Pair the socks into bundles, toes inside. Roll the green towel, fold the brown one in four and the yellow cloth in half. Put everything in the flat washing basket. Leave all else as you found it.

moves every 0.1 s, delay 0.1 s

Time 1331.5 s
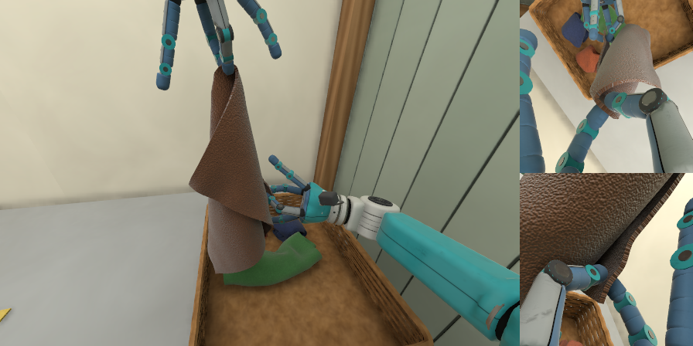C529 R503556333403490524524500597000t500492620i582500620m500505619r425500622e565539252 L488498323522597514538504408000t500508620i575500622m500494619r415500618e423411282 E509529

R519480503502498489500 L497498499e494503503
R523476503502498487500 L497497498e491504504
R521476503502498487500 L496497499e492504503
R520475503502497487500 L496497499e493504502
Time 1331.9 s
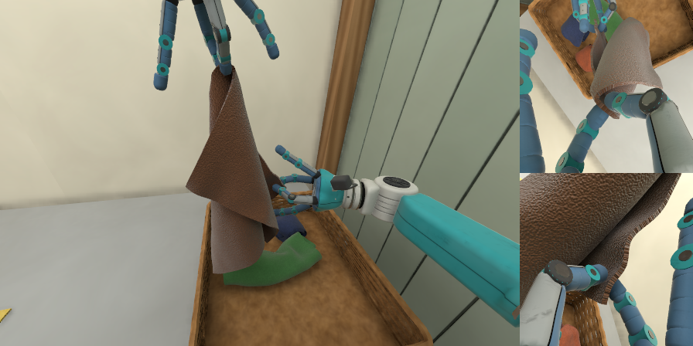C529 R510549334402504521521495598000t500492620i582500620m500505619r425500622e575539252 L487498323522597514538505408000t500508620i575500622m500494619r415500618e420412283 E509529

R519475503502497487500 L496498499e493504503
R518474503502497487500 L496497499e493504503
R517474503502497487500 L496497499e493504502
R516474502502497487500 L496498498
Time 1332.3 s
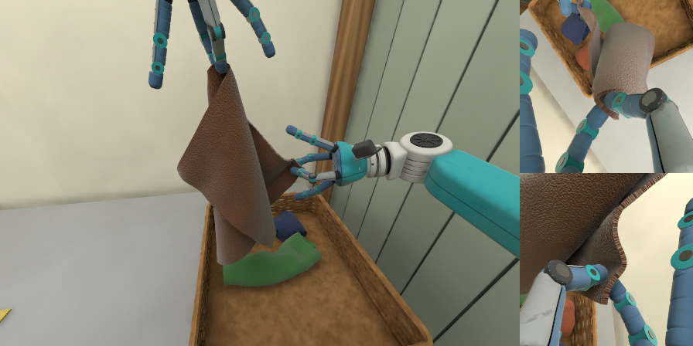C529 R518539336404523518515488598000t500492620i582500619m500505619r425500622e585533256 L485498323522597514538505408000t500508620i575500622m500494619r415500618e417414283 E509529

R514473501502498487500 L496498498
R513473501502498487500 L496497498502501500500
R513473500502497486500 L496497498504502500500
R512473499502497486500 L496497498505501500500
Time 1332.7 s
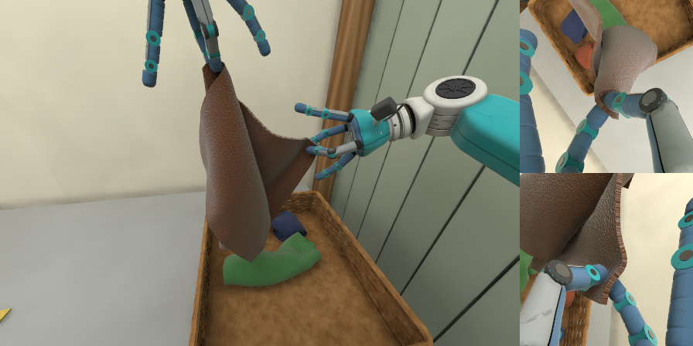C529 R524530337409539516510483598000t500492620i582500619m500505619r425500622e591527260 L484497322522596515538505408000t500508620i575500622m500494619r415500618e415413283 E509529

R511472499502497487500 L496497498505501499500
R511472498502497487500 L497497498505502499500
R511472497502497486500 L496497498505502500500
R510472496502498486500 L495497498505501500500
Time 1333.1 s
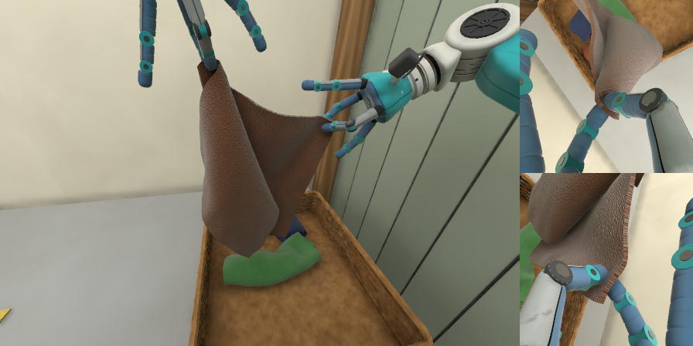C529 R529519337418556513502479598000t500492620i582500619m500505619r425500622e597517267 L482497322524595521536512407000t500508620i575500622m500494619r415500618e414411280 E509529

R510471496502498487500 L496498498505501499500e495498496
R509471495502497487500 L496498498505501499500e493500497
R507471495502497486500 L496498498505501499500e493500498
R506470494502497486500 L495497498505501500500e493499497
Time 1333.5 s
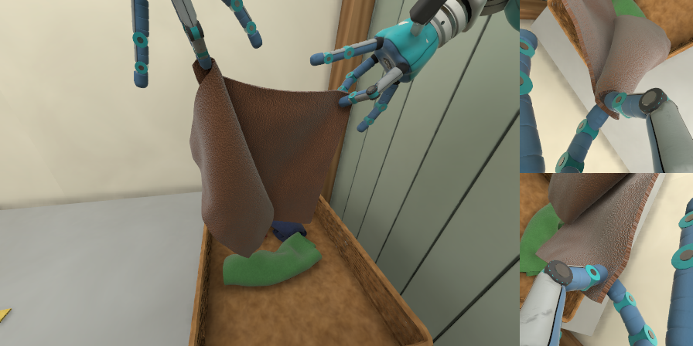C529 R534507335433573513493476597000t500492620i583500619m500505619r425500622e600502273 L480496322525593528534519408000t500507620i575500622m500494619r415500618e411410278 E509529

R506472494502498487500 L496497498505502500500e494500497
R504482495501499492500
hold
hold
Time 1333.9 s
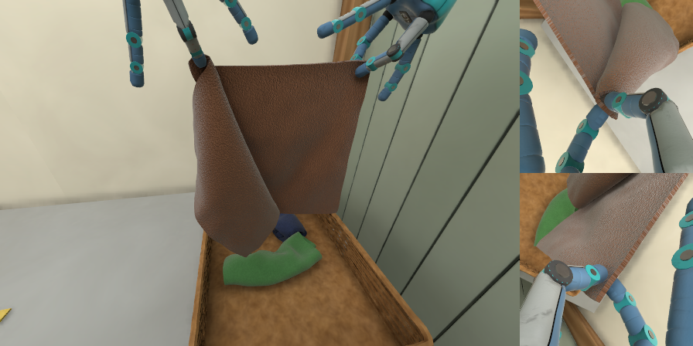C529 R536498333444582513487476596000t500492620i583500619m500505619r425500622e601494276 L479496322526591533532524408000t500508620i575500622m500494619r415500618e410410277 E509529

R500499500
hold
hold
hold
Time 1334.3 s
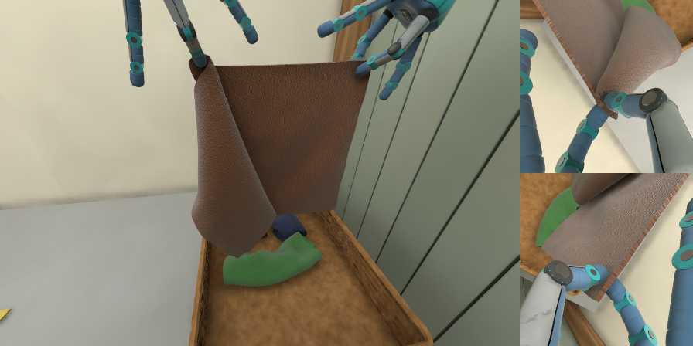C529 R536498333444582513487476596000t500492620i583500619m500505619r425500622e601494276 L479496322526591533532524408000t500508620i575500622m500494619r415500618e409410277 E509529

hold
B499500500
B491500500
R500498498 B476500500
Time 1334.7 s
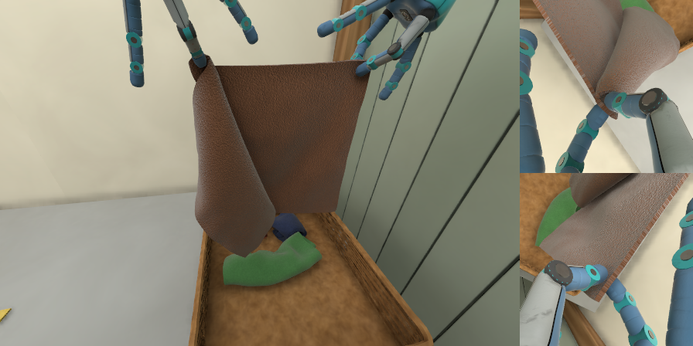C529 R536498333444582513487476596000t500492620i583500619m500505619r425500622e600494275 L479496322526591533532524408000t500507620i575500622m500494619r415500618e409410276 E509529

B462500500
B453500501
B450500501
B454500501
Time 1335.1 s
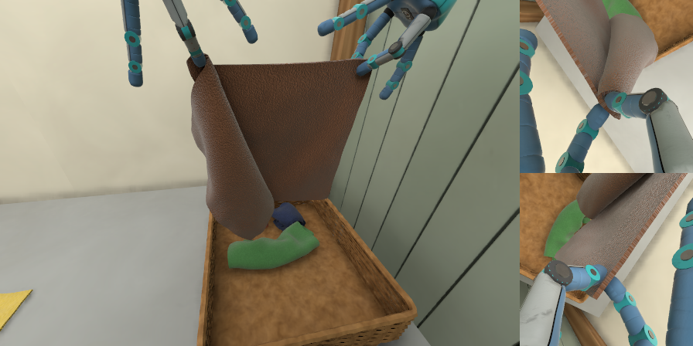C529 R536498333444582513487476596000t500492620i583500619m500505619r425500622e601494276 L479496322526591533532524408000t500507620i575500622m500494619r415500618e409410277 E509529

B465500501
B480500501
B492500505
B496500514
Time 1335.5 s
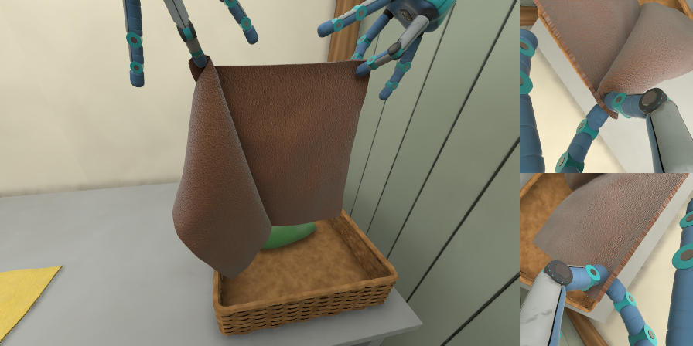C529 R536498333444582513487476596000t500492620i583500619m500505619r425500622e601494277 L479496322526591533532524409000t500508620i575500622m500494619r415500618e409410278 E509529

B495500527
R498497496 L498498496 B493500539
B492502549
R499498498 L498498497 B491503560
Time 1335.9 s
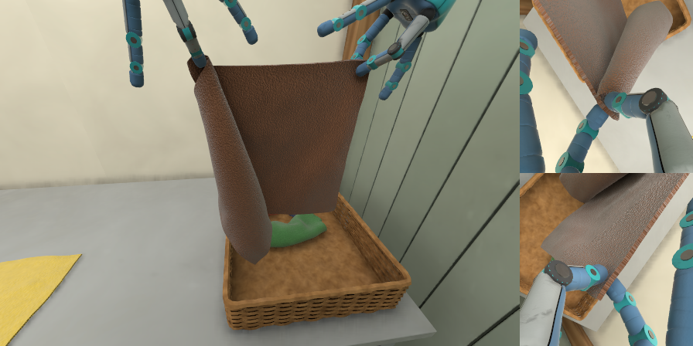C529 R536498333444582513487476596000t500492620i583500619m500505619r425500622e600494276 L479496322526591533532524408000t500507620i575500622m500494619r415500618e409410277 E509529

R500500502500499500500 L499499501500499500500 B489504571
B488505580
R499498499 Lm500525479 B487507585
L499498498 B487510585
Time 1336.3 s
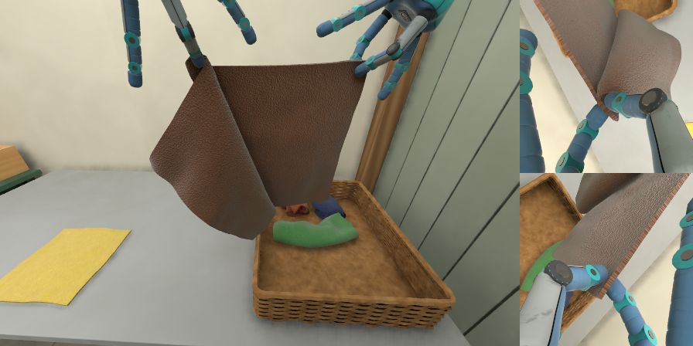C529 R536498333444582512486476596000t500492620i583500619m500505619r425500622e600494276 L479496322525591533533524409000t500507620i575500622m500494619r415500618e409410277 E509529

B487512587
B488514585
B489516580
B491519569
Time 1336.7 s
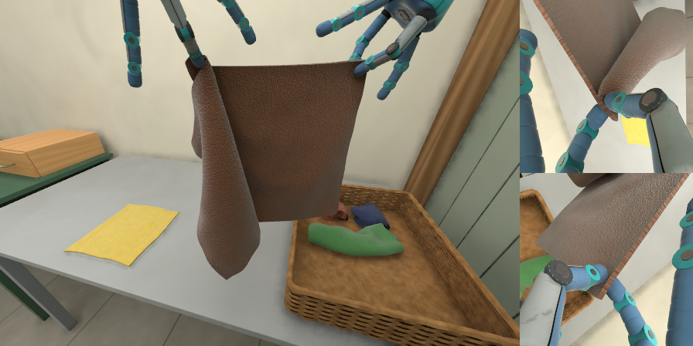C529 R536498334444582512486476596000t500492620i583500619m500505618r425500622e599494278 L479496322525591533533524409000t500507620i575500622m500494619r415500618e408410275 E509529

B493521556
R501499499 B495523544
B498524530
R501499499 L501499500
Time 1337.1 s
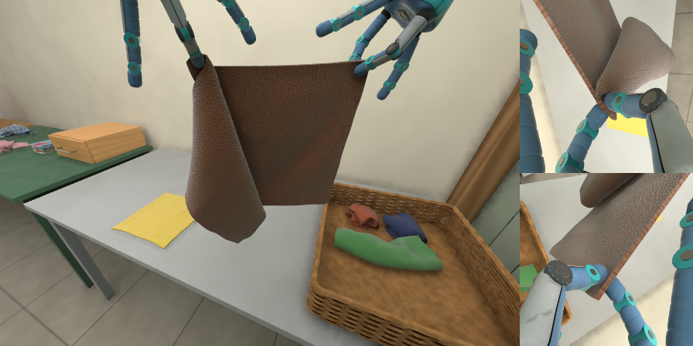C529 R536498333444582512486476596000t500492620i583500619m500505618r425500622e600494277 L479496322526591533533524409000t500507620i575500622m500494619r415500618e409410276 E509529

hold
R501498498
hold
L500498498
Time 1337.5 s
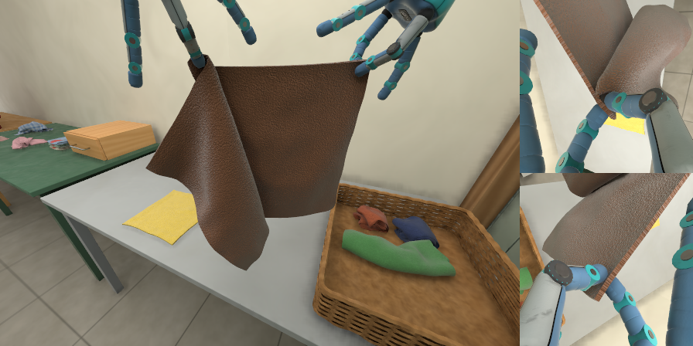C529 R536498333444582512486476596000t500492620i583500619m500505618r425500622e600494276 L479496322525591533533524409000t500507620i575500622m500494619r415500618e409410277 E509529

hold
hold
hold
B500500500
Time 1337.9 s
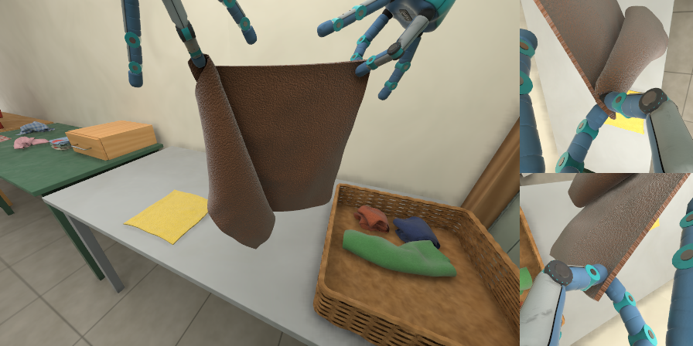C529 R536498333444582512486476596000t500492620i583500619m500505618r425500622e600494277 L479496322525591533533524409000t500507620i575500622m500494619r415500618e409410277 E509529

hold
E493509
R503498498 L502498499 E481523
R505500501500501500500 L504499502500501500500 E474531
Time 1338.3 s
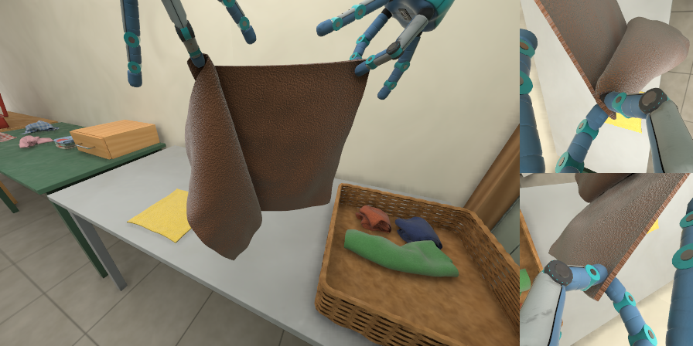C529 R536498333444582512485476596000t500492620i583500619m500505618r425500622e600494278 L478496322525591533534524409000t500507620i575500622m500494619r415500618e409410277 E508529

L502499500 E479525
R499497496
R496497496500499500500 L497498496500499500500
R496499500 L497498498
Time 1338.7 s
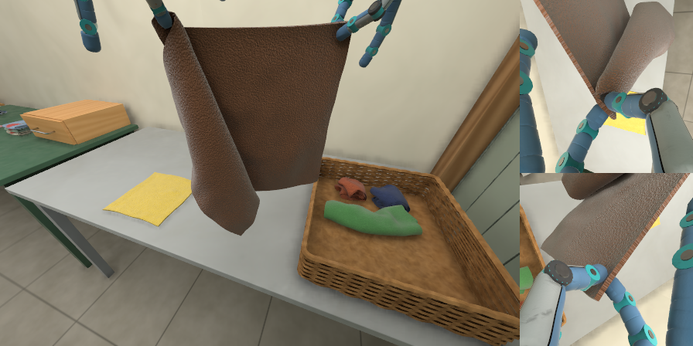C535 R527495337443582507477476594000t500492620i583500619m500505618r425500622e596492287 L470493320522591535541524412000t500507620i575500622m500494619r415500618e405408269 E503535

R499500502
hold
hold
hold
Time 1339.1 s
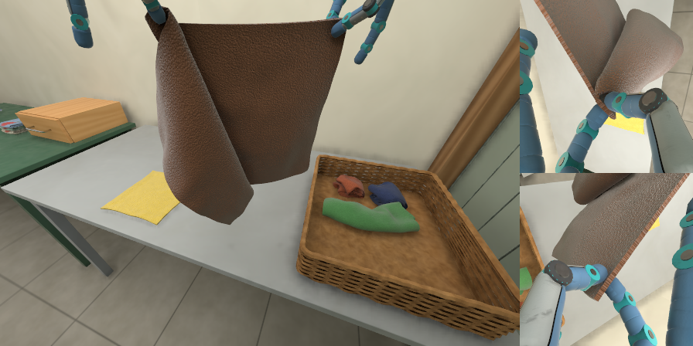C536 R526496337443582506476476594000t500492620i583500619m500505618r425500622e595491287 L470493320522591535542524412000t500507620i575500622m500494619r415500618e405407268 E503535

R500498498
hold
hold
hold
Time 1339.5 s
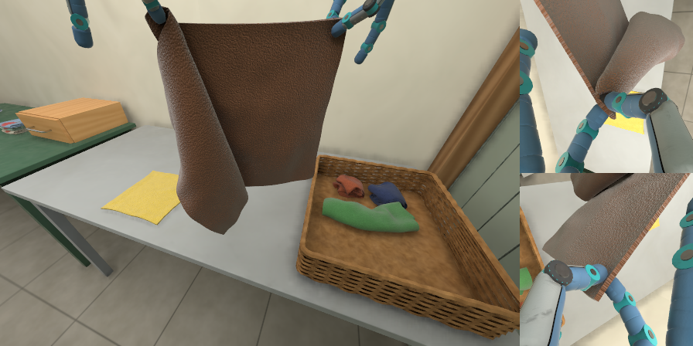C536 R526496337443582506476476594000t500492620i583500619m500505618r425500622e595491287 L470493320522591535542524412000t500507620i575500622m500494619r415500618e405407269 E503535

hold
hold
hold
hold
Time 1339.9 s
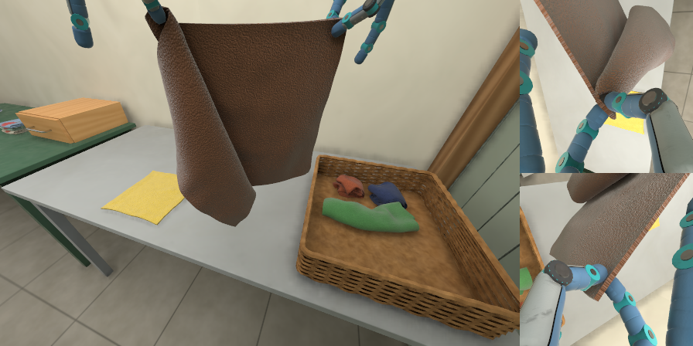C536 R526495337443582506476476594000t500492620i583500619m500505618r425500622e595491287 L470493320522591535542524412000t500507620i575500622m500494619r415500618e405408269 E503535

hold
hold
hold
hold
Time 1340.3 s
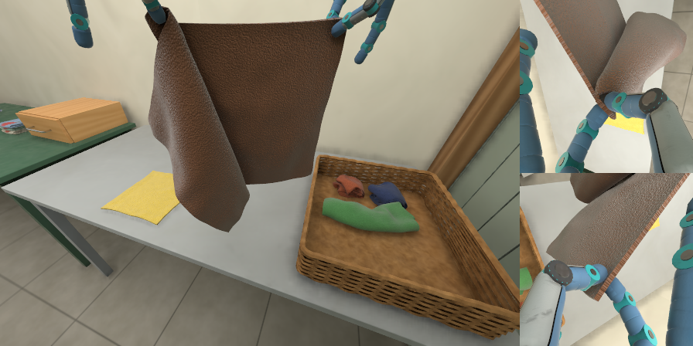C536 R526495337443582506476476594000t500492620i583500619m500505618r425500622e595491287 L470493320522591535542524412000t500507620i575500622m500494619r415500618e405407269 E503535

hold
hold
hold
hold
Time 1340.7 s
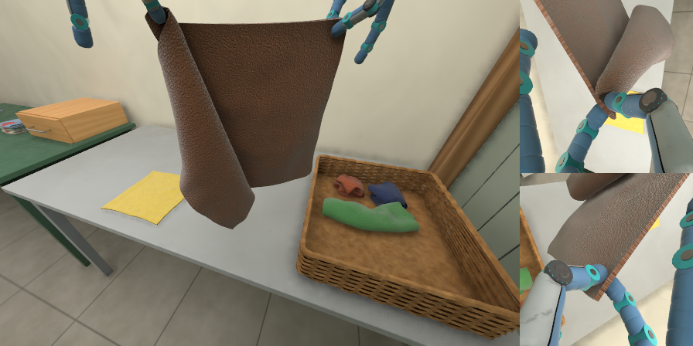C536 R526495337443582506476476594000t500492620i583500619m500505618r425500622e595491287 L470493320522591535542524412000t500507620i575500622m500494619r415500618e405407269 E503535

hold
hold
hold
hold
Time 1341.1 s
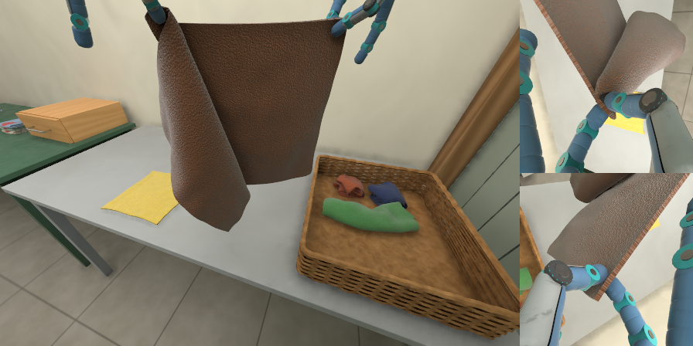C536 R526495337443582506476476594000t500492620i583500619m500505618r425500622e595491287 L470493320522591535542524412000t500507620i575500622m500494619r415500618e405407269 E503535

hold
R492493502503500498500 L494503501501500498500e489507502
R485487505505500496500 L487507503503501496500e478514503
R480485506505501495500 L484509504503502495500e473518504
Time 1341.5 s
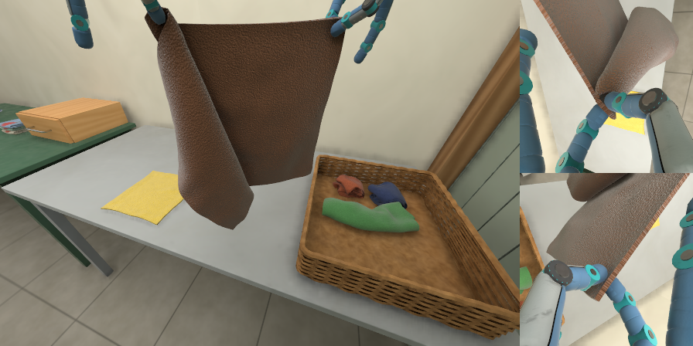C536 R523494338445583509476474594000t500492620i583500619m500505618r425500622e592489289 L468495321524590536542524413000t500507620i575500622m500494619r415500618e400410269 E503535

R480485506506501495500 L485508505503502495500e475519503
R482485506506501496500 L488508505503501496500e479517502
R483486505506501496500 L490508504503501496500e481517501
R483486505506501496500 L490509504503502496500e482517501
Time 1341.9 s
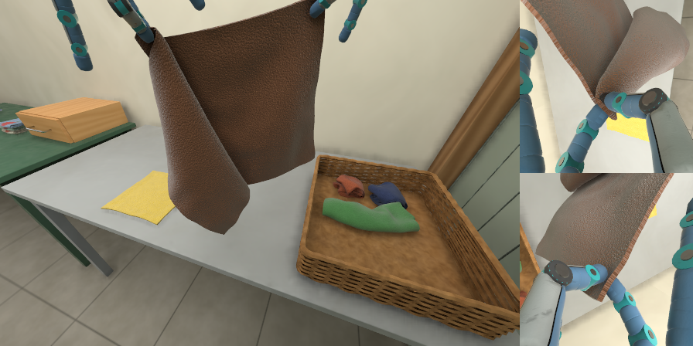C536 R516488342451585516475468592000t500492620i583500619m500505618r425500622e586482292 L463499324531587539542525413000t500507620i575500622m500494619r415500618e390418270 E503535

R481486504506500495500 L490510504503502496500e484516501
R481485504505500494500 L491511504502501496500
R481484504505500494500 L493511505502501496500
R480484504504499494500 L494512506503502496500
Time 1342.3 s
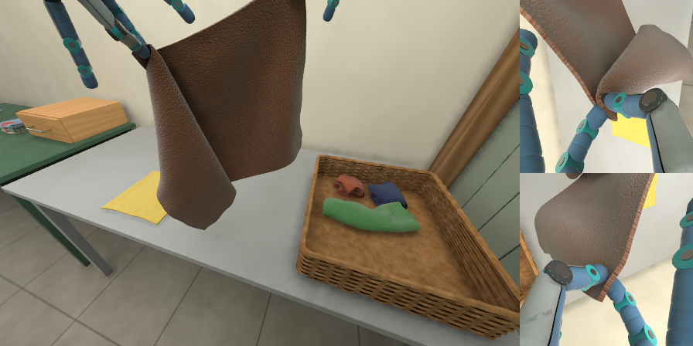C536 R508483344458588523473463589000t500492620i583500619m500505618r425500622e578474295 L459504326537583542541526413000t500507620i575500622m500494619r415500618e385424271 E503535

R478483504504499493500 L494513506503502496500
R479484504505500493500 L494513505502501497500
R482486504505500493500 L495512505502501497500
R487489502504499493500 L497508503502502496500
